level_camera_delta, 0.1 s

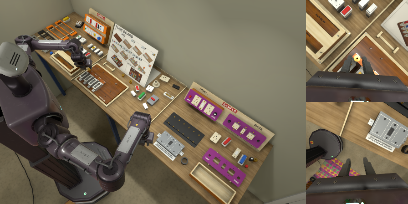R -48 1137 442, 0 100 0, 98 0 -19, 37. L -477 1186 1049, 2 93 38, 100 -1 -4, 31. Base. Camera 1270, 0 85 53, 100 0 0

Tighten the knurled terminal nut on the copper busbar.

R500500500 L501499502485486500500 B500500500
